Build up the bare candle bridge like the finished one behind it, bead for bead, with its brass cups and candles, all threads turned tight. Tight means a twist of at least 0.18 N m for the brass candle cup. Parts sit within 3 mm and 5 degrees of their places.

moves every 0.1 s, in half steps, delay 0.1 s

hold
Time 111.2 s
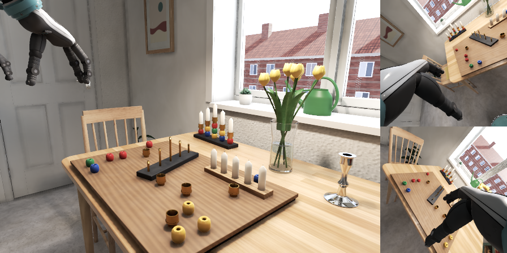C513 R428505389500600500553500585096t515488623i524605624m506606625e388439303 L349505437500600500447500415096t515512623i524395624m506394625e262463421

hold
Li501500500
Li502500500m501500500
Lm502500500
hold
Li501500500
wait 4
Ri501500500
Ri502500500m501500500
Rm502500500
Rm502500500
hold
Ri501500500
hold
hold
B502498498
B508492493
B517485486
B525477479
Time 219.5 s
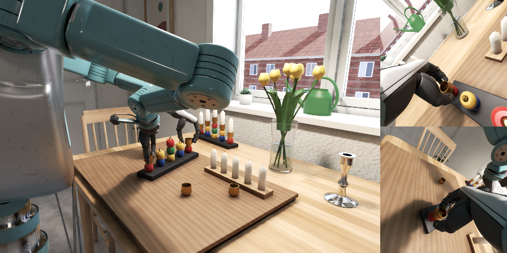C513 R466570442501600500502500600035t515522624i524571625m507571625e509502361 L498570491499600499409499459035t515478624i524428625m506428626e409502501

R501498502499430503500 L500500500502426499500
R504498502500444500500 L500500500500440500500
R504498502501452497500e494474529 L500500500500450500500
R501500502500452500500e497532499 L500500500500452500500
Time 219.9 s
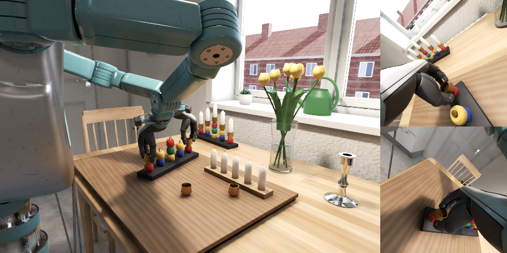C513 R466570442500600500444500583035t515522624i524572625m507572625e510484370 L498570491501600500451500413035t515478624i524428625m506428626e417506492

R499502498498442501500e494574487 L499502498501442502500
R499500498500428500500e488576503 L502502499501428502500
R499498498501430502500 L502500499500430500500
R498498501501456502500 L499500498500458500500
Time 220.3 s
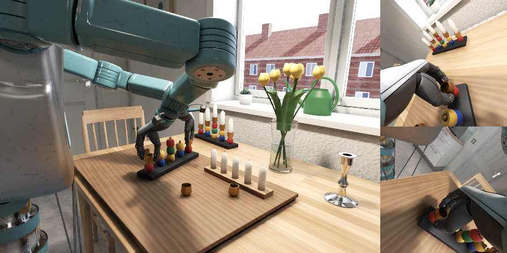C513 R467570442500600500420501559035t515522624i524572625m507572625e509494370 L498570491500600500484500401035t515478624i524428625m506428626e426506479

R498500501
hold
hold
R503500501500502500500i500499500m500499500 L500500500500502500500t500499500m501502500
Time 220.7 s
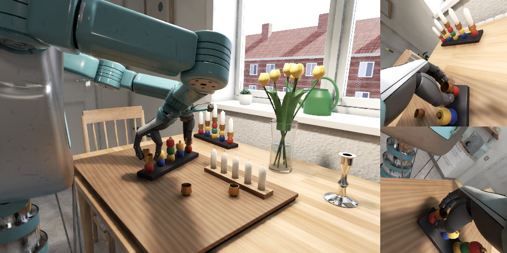C513 R466570442499600500407499536035t515522624i524572625m507572625e508497372 L498570491500600500511500401035t515478624i524428625m506428626e429505472

R501500502500504500500t500504500i500495500m500495500 L500500500500504500500t500495500i500504500m501505500
R500500500500508500500 L500500500500508500500m500505500
R500500500500510500500t500504500i500495500m500495500 L500500500500510500500t500496500i500504500m500506500
R502500499500516500500t500503500i499500500m499500500 L500500500500518500500t500496500i500504500
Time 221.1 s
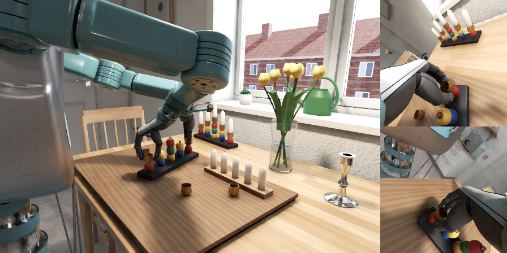C513 R466570443499600500408499539029t515525624i524569625m507569625e508497372 L498570491500600500507500400029t515475624i524431625m507432626e429506473

R502500499500526500500t500503501i500501500 L500500500500526500500t500496499i500502500m500503499e483498537
R502500499499540498500t500503499i499497499m500497499e509474485 L500500500500540500500t501483495i499508498m499508496
R501502502499550498500t501514496i499490498m500490497e512460488 L500500500500552500500t503473490i498513496m499513494
R503500501502556499500t503525490i498484495m500484494 L501500502500556500500
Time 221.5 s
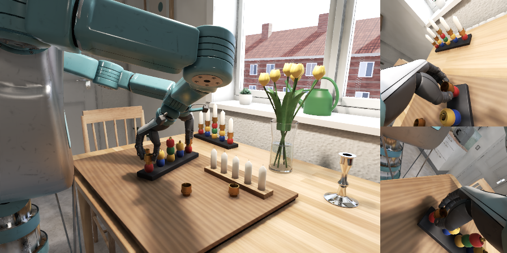C513 R466570442500600500417500555026t515528624i524569626m506570626e509495369 L498570491500600500488500401023t515472624i524434625m506435625e425506481

R503500498502556499500t503527489i498484495m499484493e508448498 L501500502500556500500t502475491m500514494
R502500499500554500500i498483495m499483493 L501500502500554500500t501475491i499512496
R502500499498552501500t502525490i498484495 L501500502497552499500t501478493i499511497m500513495
R502500499500552500500t502523491i497486496m499484494 L501500502498552501500t500480494i499509498m500511496
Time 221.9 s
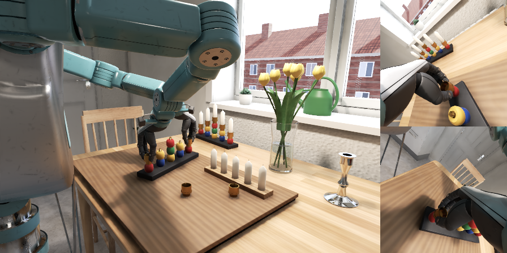C513 R466570442500600500444500583021t515531623i524566625m507568625e511486368 L498570491500600501450501414021t516471624i523435625m506435625e417505492

R502500499500558500500t503519493i497488496m499487495 L502500499500558500500t500484495i499507498m500509497e469486538
R503500501500578500500t503515495i498490497m499489496 L502500499500578500500t499489497i499504499m500506498
R506500501500594500500t502512497i499491498m500490497 L500500500498592501500t500490497
R506500501500590500500t502511497i499493498m500491497e474570507 L500500500498588501500t500492498i499503499m500505498e474474530
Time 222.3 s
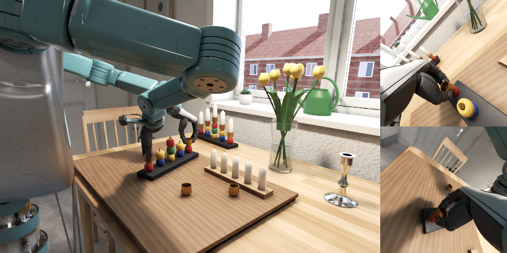C513 R466570442500600500486500599021t515531623i524566625m506567625e509500361 L498570491500600500417500445021t515471624i524435625m506435625e410503500

R504500500500578500500t501510497m500493497 L500502500498578501500m500506498
R504500500499572498500t500509498i498494499m500494498 L500500500500572500500t500489497i499505498m500508497
R504500500499568498500t499510497 L500500500500568500500t501487496i499506498
R504500500499564498500t499512497i498493498e469534540 L502500499500564500500t501486496i499507498m500509497
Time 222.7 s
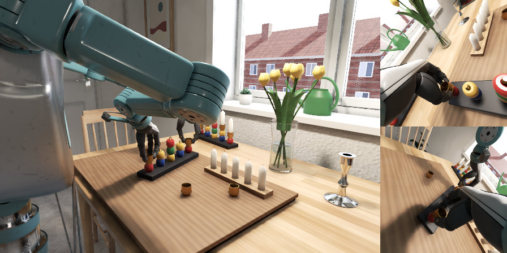C513 R466570443500600500544500590022t517529624i524566625m506566625e503513365 L498570491500600500400500501022t515471624i524434625m506434625e407499504

R504500500499562498500t499512497 L502500499500562500500t501483495i499509498m500510496
R504500500499560498500t499510497i499494498 L502500499500562500500t501482495m500511496
R503500498499558498500m500496498 L502500499500562500500
R503500498499558498500t499510497i499496499m500497499e465526538 L502500499500560500500t500483495i499508498m500510496
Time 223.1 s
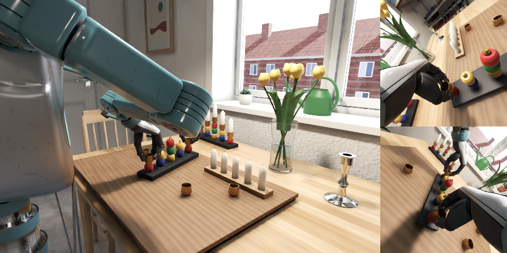C513 R466570443500600500579500562022t516528624i524565625m507565625e496521373 L498570491500600500410500544021t516471624i524435625m506435625e410503500

R503500498500552500500t500512497 L501500497500554500500t500485495i499507498m500509496
R503500498500532500500t500515496i499495499m499496499 L499500498500534500500t500487496i499506498m500507497
Ri499494498 Lt500488497i499505499
R503500498497502499500 L499500498503502501500t501489497i499504499
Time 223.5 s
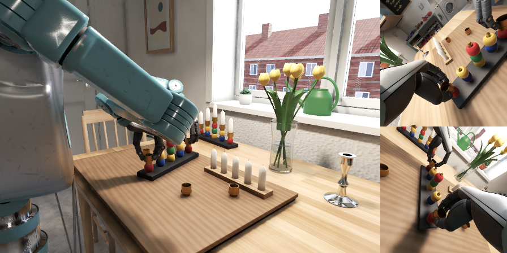C513 R466570443500600501594500533022t516528624i524565625m507564625e489526379 L498570491500600499430501572021t515471624i524435625m506435625e420503490

Rt500513496 Lt501488497
Ri499495499m500498499
Rt500514496 Lt501489498m500507498
R504500500500496500500t500507499i499498500m500499500 L502500499501498502500t501495499i500502500m500503499
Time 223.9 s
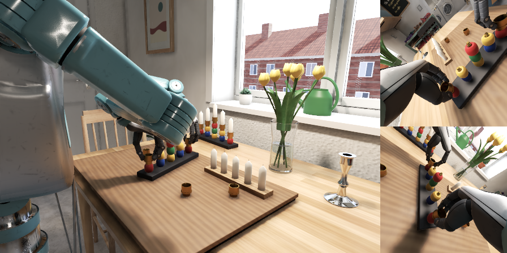C513 R466570443500600500595500530022t516528624i524564625m506564625e489526379 L498570491500600499432501573022t514472624i524435625m506435625e420503490

R504500500500492500500t500499500i500500499m500500501 L502500499501494502500t500500499i500499500m500499500
R503500498497478499500i500501500m500501500 L500500500503478501500t500501500
R502502499497458499500t500499500i500502500m500502500 L500500500502460499500t500501500i500498500m500498500
R500502500498444501500t499499500i500503500m500503500 L498500501500446500500t500501500i500497500m500497500e447492556
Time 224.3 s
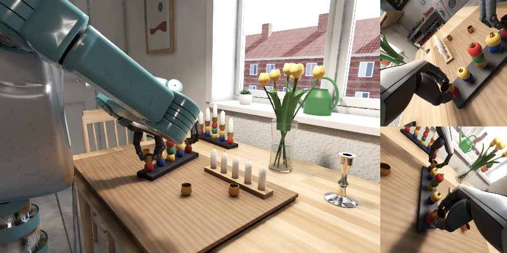C513 R466569443501600501593499536025t517525624i524565625m506564625e491525378 L499570491499600500427499568025t514474624i524434625m506434625e417504493

R500502500500438500500t499498500i500504500m500504500 L500500500500438500500t501503500i500496500m500496500
R500500500500434500500t499497500i500505500m500506500e543458459 L500500500499436498500t501504500i500496500m500495500
R499500498498434501500 L499500498499436498500
R499500498498436501500t499499500 L499500498497436499500i500498500m500498500e487490513
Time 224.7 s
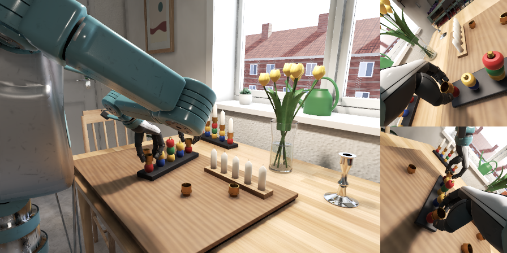C513 R467569443501600500565499576033t516522624i524570625m506570625e499519370 L498570491500600501404500527032t514477624i524430625m507429626e408500502

R500500500501436502500 L501500497497434499500
R500500500501432502500 L500500500500430500500
R500500500498420501500e533442473 L501498502500418500500
R499502498498410501500 L503498501500408500500
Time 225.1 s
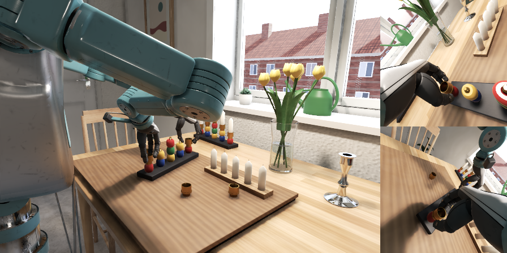C513 R466570442501600500522500598035t515522624i524571625m506572625e505510362 L498570491499600500402499479035t514478624i524428625m507428626e407499504

R500500500499410503500e526416508 L503500501502406499500
R500498500499414503500 L501498502502410499500
R501498502501426502500 L500500500502424499500
R504498502501442502500 L500500500500440500500
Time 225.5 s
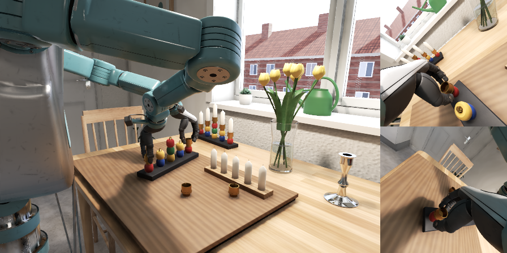C513 R466570442500600499465501594035t515522624i524571625m506572625e511493364 L498570491500600500430500428035t514478624i524428625m507428626e413503497

R504500502500452500500e496468531 L500502500500448500500
R501500502499454498500e498522504 L500500500500452500500
R497502499500446500500e495564489 L500500500501446502500
R500500500500432500500 L501500502501434502500
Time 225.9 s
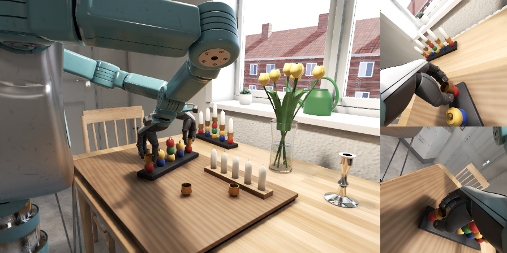C513 R466570443501600500429501571035t515522624i524571625m506572625e510486370 L498570491501600500469500405035t514478624i524428625m507428626e420505488

R500498500501426502500 L502500499500426500500
R497498499501448502500 L499500498500448500500
hold
L498500501
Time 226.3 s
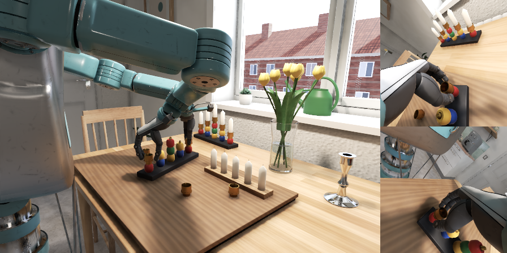C513 R466569442499600500407499537035t515522624i524571625m506572625e508496372 L498570491500600500510500401035t514478624i524428625m507428626e429505473

hold
hold
Rt500506500i500496500m500495500 L500500500500502500500t501495500i500505500m500506500
R500500500500504500500 L500500500500504500500
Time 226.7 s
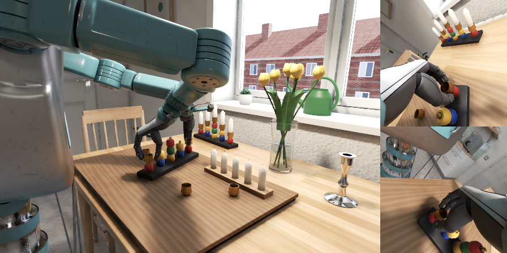C513 R466570442500600500407499536035t515522624i524571625m506571625e508496373 L498570491500600500510500400035t514478624i524428625m507428626e429505472

R500500500500506500500t500506500i500496500m500495500 L500500500500506500500i500505500m500506500
R502500499500510500500t500501500i499500500m500499500 L500500500500510500500t500496500i500504500
R502500499500518500500t501508498i499496499m500496498 L500500500500518500500t501491498i499505499m500505498
R502500499500526500500t502519494i499491498m500490496 L500502500500526500500t502480494i498509497m499510496
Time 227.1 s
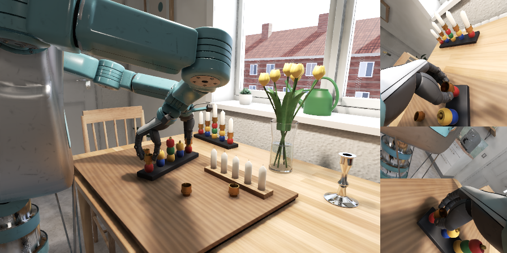C513 R466569442499600500409499542026t515528624i524568625m506569626e508496372 L498570491500600500504500400024t515473624i524434625m506434626e428505474

R503502501499540498500t503528489i498486496m500485494 L500502500500540500500t502478493i498510497m499511495e474498549
R503500501499552498500i498486496m499485494e510464487 L501500502500552500500t501480494i499510497
R504500502502556499500t502526490i498486496m499483494 L501500502500556500500t501481494m500511496
R504500502502556499500t502524491i498487496e506446506 L500500500500556500500
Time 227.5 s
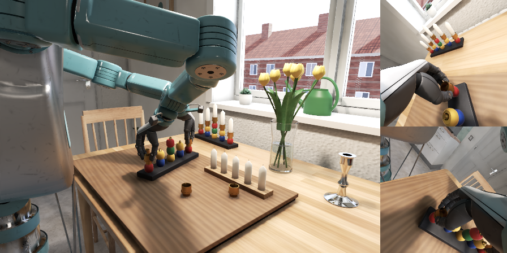C513 R466570442500600500426500567021t516532623i524566625m506568625e510492369 L498570491500600500473500404021t516471624i524435625m506435625e423505484

R503500501500552500500t501522492i498488497m500485495 L500500500500554500500
R503500501498550501500t500519493i498490497m500487495 L501500502498550501500t500483495i498509498m500510496
R503500501500550500500t500517495i498492498m500489496 L501500502498548501500t500484495i498508498
R504502502500554500500t500514496i499493498m500490497 L500500500500552500500
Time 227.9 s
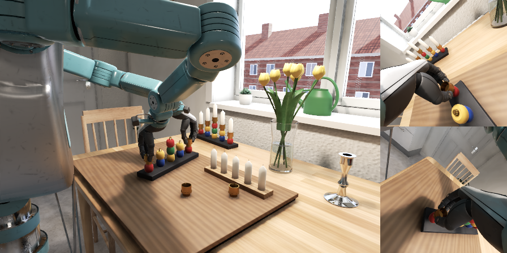C513 R466570442500600500456500590021t516531624i524566625m506568626e511487367 L498570491500600500439500421021t516471624i524435625m506435625e416505494

R506502501499572498500t499510497i499495499m500492497 L500500500500572500500t500486496i499507498m500508497e462484542
R506502501499592498500 L500500500498592501500t500487496i499506498
R507500500502592499500t499510497e474574504 L500500500498590501500t500488497m500507497e472474534
R507500500502580499500t499509497 L500502500498580501500t500489497
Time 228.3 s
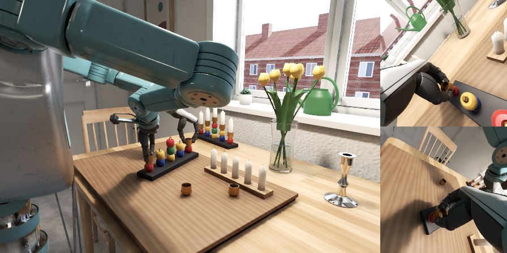C513 R465570442500600500509500600022t516530624i524566625m506567625e508503361 L498570491500600500406500465022t515471624i524435625m506434625e409502502

R507500500499572498500t499510497 L500502500498572501500e498478508
R507500500499570498500t499511497 L500500500500568500500t500488497
R506500499499566498500t499514496i499494498 L500500500500564500500t501487496i499507498m500509497
R506500499499564498500t499515495e467534542 L502500499500562500500t501486496
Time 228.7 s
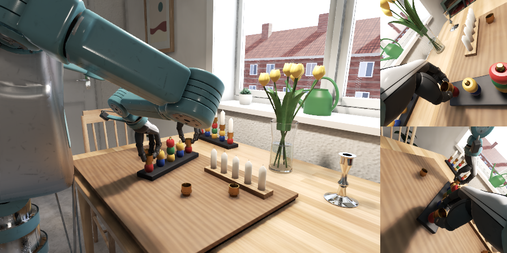C513 R465570443499600501552500585022t517529624i524566625m506566625e502514366 L498570491500600500401500510022t515471624i524435625m506434625e407498504

R508500498499562498500 L502500499500562500500
R508500498499560498500t499516495m500493497 L502500499500562500500
R508500498497558499500t499517494i498494498 L502500499500560500500
R506500499496554498500t499519494i498493498m500492497 L502500499502556499500
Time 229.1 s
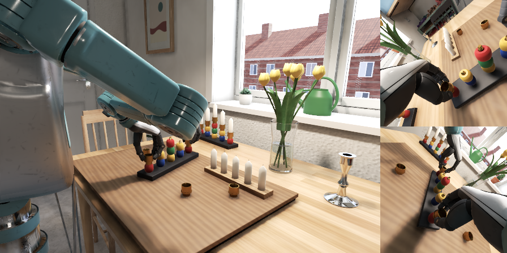C513 R466570443499600501586500550022t517529624i524565625m506566625e495522374 L498570491500600499417500556022t515471624i524435625m506434625e411503499

R505500497498536497500t499520494e476512526 L501500497502538499500
R505500497499516498500t499522493i499493498m499491497
L501500497501504502500
Rt500520493m499492497
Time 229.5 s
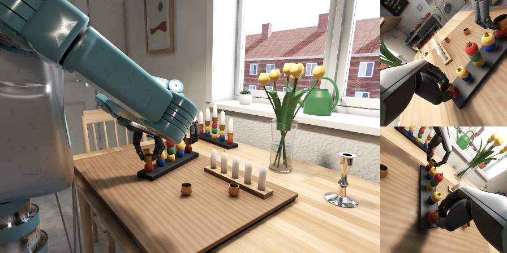C513 R466570443500600501595500531022t516529624i524564625m506566625e489525380 L498570491500600499432501573021t515471624i524435625m506435625e419503490

Rt500519494i499494498
Rt500518494m500493497
R506500494499498498500t500510497i499497499m500496498 L502500499502498499500t500492498i500503499m500505498
R506500494499494498500t500501500i500499500m500499500 L502500499502494499500t500499500i500501500m500501500
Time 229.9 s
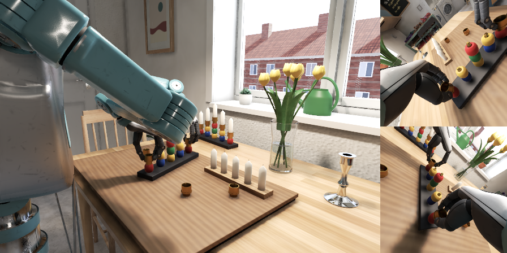C513 R466570443500600501595500531022t516528624i524564624m506566625e489525380 L498570491500600499432500573022t515472624i524435625m506435625e420503489

R505500497497482499500t500499500i500501500m500501500 L500500500501482502500t500501500i500499500m500499500
R503500498497462499500t499499500i500502500m500502500 L501500502501464502500t500501500i500498500m500498500
R502500496497448499500t498499499i500503500m500503500 L501500502500448500500t501501500i500497500m500497500e451492554
R502500499500440500500t498499499i500503500m500504500 L500500500500440500500t501502500i500497500m500497500
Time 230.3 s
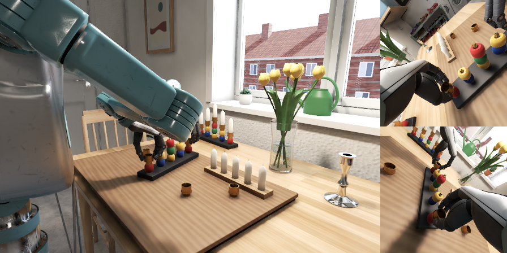C513 R466570443500600500590500543026t517525624i524566625m506566625e492524377 L499570491499600500423499563025t514474624i524434625m506434625e415504495

R500502500500436500500t499498499i500503500m500504500e541462460 L499500498500438500500t501504500i500496500m500496500
R499502498500436500500t499498500 L499500498499438498500i500498500
R499500498498436501500 L499500498499438498500t500502500i500498500m500497500e484488517
R499500498498436501500i500501500 L499500498498436501500e487508506
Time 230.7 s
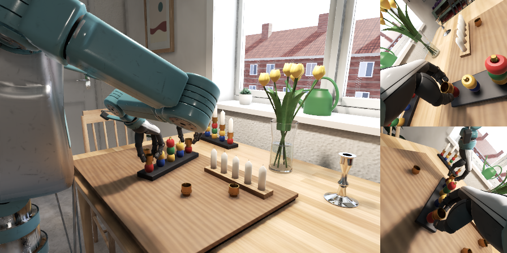C513 R467570443501600501564499577032t515523624i524569625m506571625e500516369 L498570491500600500403499524032t515477624i524430625m506430625e408498503

R500500500500434500500i500502500 L500500500498432501500i500499500
R500500500501424502500i500502501m500501501 L502498503500420500500i500499500
R500500500499412503500e531430481 L503500501502410499500
R499500498498410501500t500499500 L503498501501406497500
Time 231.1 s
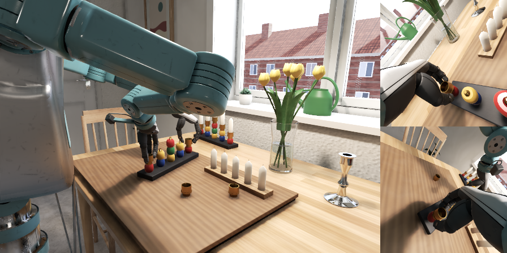C513 R466570442500600500510500599034t515522624i524571625m506572625e507508362 L498570491499600499406499467034t515478624i524429625m506428625e407500503

R500498500500412500500 L501498502501410497500
R500498500501422502500e510402548 L499500503502420499500e544510454
R501498502501438502500 L500500500501436502500t500501500
R505500504500452500500e494448544 L500500500501448502500
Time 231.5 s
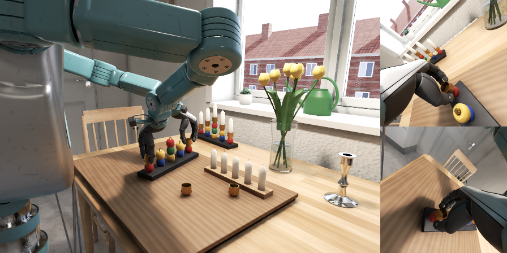C513 R466570442500600500452500588035t515522624i524572626m506572626e511489366 L498570491501600500441500419034t515478624i524429625m506428625e414504495

R505500504500456500500e496504512 L499502498500454500500
R500500500498454501500e498548492 L499502498500452500500
R499500498500442500500e494572490 L500500500500440500500
R499500498500428500500 L503500501500428500500
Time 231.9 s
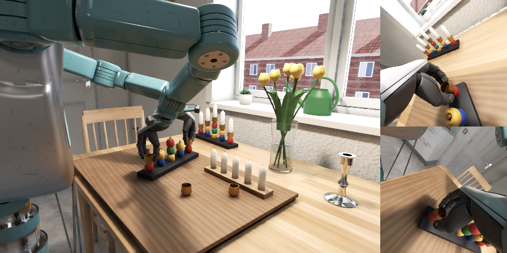C513 R467570443500600500426500567036t515522624i524572626m506572626e510487370 L498570491501600500474500403035t515478624i524429625m506428625e421505487

R499500498501434502500 L502500499501436502500
R496498500501462502500 L499500498501466502500
hold
hold
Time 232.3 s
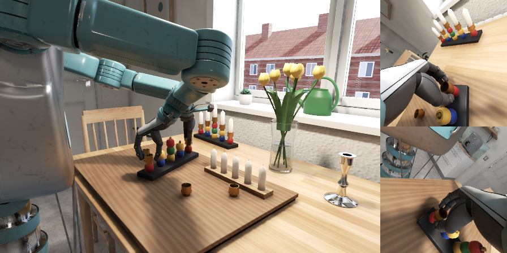C513 R466570442499600500407499536036t515522624i524572626m506572626e508496373 L498570491500600500510500400035t515478624i524429625m506428625e430505472

hold
R502502499500502500500t500501501i500497500m500497500 Lt500498500i500501500m500503500
R502500499499504498500t500507501i500494500m500494500 L500500500500504500500t500495500i500507500m500505500
R500500500499508498500t500510501i500494500 L500500500500506500500i500504500m500505500
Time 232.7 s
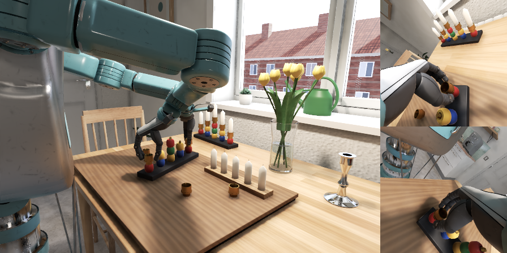C513 R466570442499600500407499537034t515522624i524570626m506571626e508496373 L498570491500600500509500400034t515478624i524429625m506429625e430505472

R501500502500510500500t500506500i500494500m500499500 L500500500500510500500t500496500i500504500m500505500
R503500501500518500500t500501499i499498499m500498499 L500500500500518500500t500496500i500504500m500505500
R502500499500526500500t501507497i499495498m500494497 L500500500500526500500t500499500
R501500502502538499500t502517494i498491497m500490496e509474485 L500500500500540500500t501494499i499502500m500503499
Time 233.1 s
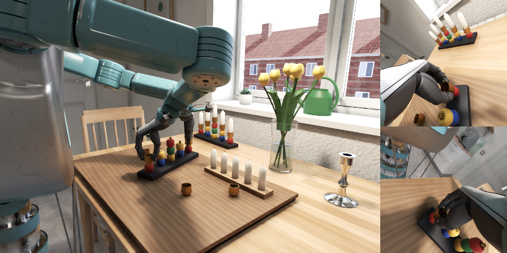C513 R466570442500600500411500546024t515528624i524566626m506568626e508496371 L498570491500600500499500400024t515474624i524434625m506435626e428505476

R503500501502550499500t503527490i498485495m499485494 L500502500500550500500t502479493i498508497m499509495
R503500501500556500500t504535484i497481493m499481492e509450495 L500502500500556500500t503466486i498515494m499515492e463494558
R503500501500556500500i497481493m499480491 L500500500497554499500t503465485i498517494m499517492
R503500501500552500500i496481493e503460505 L500500500497552499500t503464484i498518493m500519491
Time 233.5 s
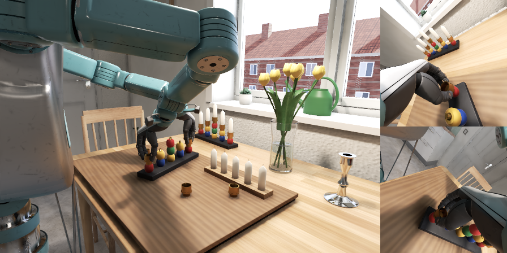C513 R466570442500600500433500574020t515531623i525565625m506568625e510489369 L498570491500600501464501407020t516471624i524436625m506435625e421505486

R502500499500548500500 L500500500500548500500m500520491
R503500501500546500500t504532485i496482494m499480492 L502500499500548500500t502466485i497516494m500519491
R503500501500548500500t504531486i497483494m499481492 L502500499498548501500t502469487i497515495m499518492
R503500501500564500500t504529488m499482493 L502500499498564501500t501471489i497514496m499517493e466486537
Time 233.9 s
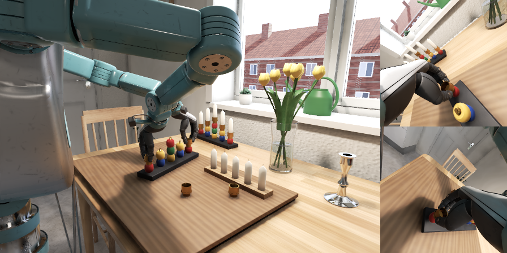C513 R466570442500600500458500591020t515531623i524565625m506568625e511489366 L498570491500600501437501422020t516471624i525436625m507435625e414504495

R504500502499588498500t503527489i498484495m500483493 L502500499498588501500t501473490i497513496m499516494
R507500503500594500500t503525490i498485495m500484493e477576500 L502500499498592501500t500475491i497512496m499514494
R507498503500584500500t503524491i498486496m500485494 L501502497497584499500t498477491i498512496m500513494e484472524
R507498500499574498500t505523491i497488496 L501502494498576501500t495479492m501511495
